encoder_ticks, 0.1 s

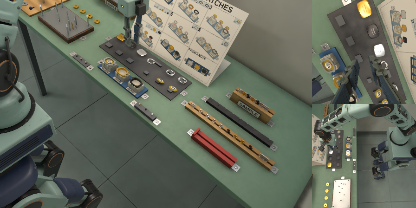R joints -25 41 -25 93 17 52 -88, 554 59 919, -2 -5 -100, 99 -13 -2, 26. Torso joints 370. Base. Camera -71 -538 1616, 51 36 -78, 67 -73 11
1759,2513,1766,3108,2240,2635,1052,26,370,0,0,2048

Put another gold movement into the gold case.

1767,2534,1712,3082,2248,2681,1186,26,370,0,0,2048
